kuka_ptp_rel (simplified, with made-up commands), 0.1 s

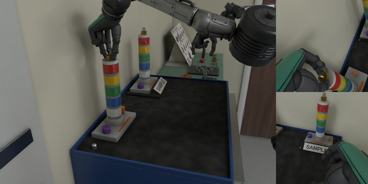R joints 55 96 -50 131 -96 45 -121, 426 -252 171, 7 49 -87, 99 -14 0, 39, tips 15 9 125, 15 84 126, 6 44 74, -10 40 66, -21 39 59. L joints 97 16 -63 34 82 -76 -22, 685 147 259, 0 0 -100, -79 61 1, 17, tips 16 -32 124, 24 -63 125, 6 -65 124, -10 -41 57, -22 -41 51. Torso joints 349. Base. Camera 399 823 461, 26 -87 -41, -96 -28 -3

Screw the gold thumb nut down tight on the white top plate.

R: GRIP(39.5)
L: PTP_REL {A1 0.01, A2 -0.04, A3 0.00, A4 -0.05, A5 -0.01, A6 0.00, A7 -0.01}
L: GRIP(2.3)
